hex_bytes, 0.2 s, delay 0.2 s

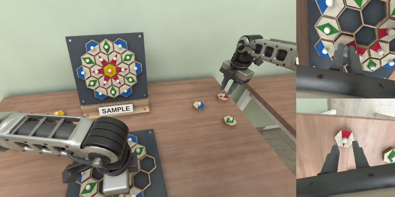R 355 423 484, 0 100 0, 43 0 -90, 29. L -68 422 120, 0 100 0, -14 0 99, 11. Base. Camera 483, 0 70 71, 100 0 0

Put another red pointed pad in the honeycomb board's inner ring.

800800800800800800BD1800800800800800800FF4800800800
